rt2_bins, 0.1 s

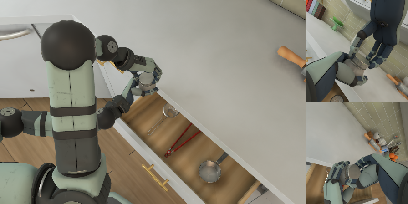R 468 -316 1035, -7 -2 -100, 23 -97 0, 41, tips 13 11 105, 18 64 105, 3 65 106, -10 57 102. L 468 -337 1001, 18 -98 -4, -98 -18 1, 39, tips 13 -15 104, 18 -66 105, 3 -67 105, -10 -66 102. Camera -26 -405 1758, 49 8 -87, 3 -100 -8

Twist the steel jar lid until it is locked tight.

0 128 128 128 128 128 128 173 128 128 128 128 128 128 128 128 128 128 128 128 128 128 128 128 128 128 204 128 123 126 128 131 127 128 129 128 128 128 128
